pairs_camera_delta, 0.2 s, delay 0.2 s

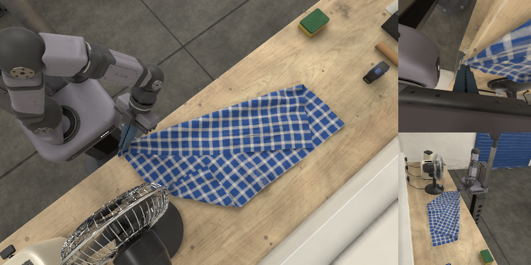R -241 40 920, -42 69 59, 77 61 -17, 2. Camera 926, 0 -26 -97

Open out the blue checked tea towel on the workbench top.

position x=-16 y=-25 z=+12 rotation rx=-0.5 ry=+1.1 rz=+7.3 grip=-2
